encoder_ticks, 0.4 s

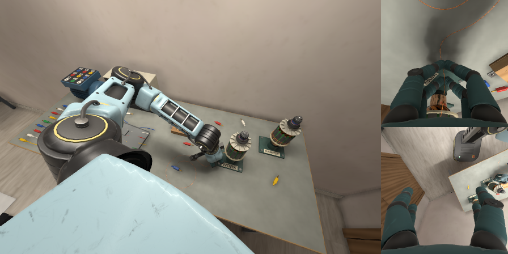R joints 24 144 4 91 -33 115 95, 273 -388 589, 0 0 -100, 0 100 0, 112, tips 19 -66 131, 19 66 131, -19 66 131, -19 -66 131. L joints 67 54 -105 125 -134 62 144, 371 140 43, 23 -13 -97, 49 87 0, 0, tips 19 6 131, 19 -5 131, -19 -6 131, -19 5 131. Torso joints 774. Base. Head 42 54. Camera 106 49 645, 43 39 -81, 67 -74 0
2318,3692,2098,3084,1667,3360,3124,112,19,-66,131,19,66,131,-19,66,131,-19,-66,131,2814,2662,854,3471,521,2758,3686,0,19,6,131,19,-5,131,-19,-6,131,-19,5,131,774,0,0,2048,2527,2663

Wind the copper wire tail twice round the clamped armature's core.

2318,3692,2098,3084,1667,3360,3124,112,19,-66,131,19,66,131,-19,66,131,-19,-66,131,2830,2682,856,3490,547,2764,3649,0,19,4,129,19,-2,129,-19,-3,129,-19,0,129,774,0,0,2048,2526,2662
